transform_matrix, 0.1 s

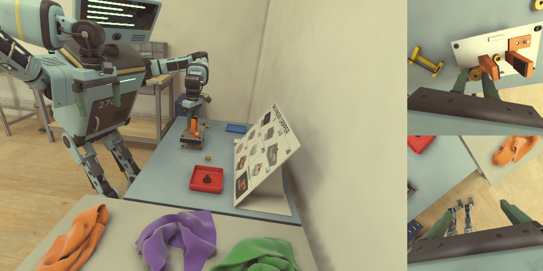R 407 -288 293, 0 0 -100, 0 -100 0, 110. L 453 177 102, 0 0 -100, -4 -100 0, 32. Base. Camera 988 -684 531, -42 79 -45, 87 50 7
right matrix: 1.000 0.000 0.003 0.407 0.000 -1.000 0.001 -0.288 0.003 -0.001 -1.000 0.293; gripper: 0.110
left matrix: 0.999 -0.041 0.000 0.453 -0.041 -0.999 -0.001 0.177 0.000 0.001 -1.000 0.102; gripper: 0.032
base: 0.000 0.000 0.000

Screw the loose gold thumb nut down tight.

left matrix: 0.930 0.369 0.000 0.453 0.369 -0.930 -0.001 0.177 0.000 0.001 -1.000 0.102; gripper: 0.017
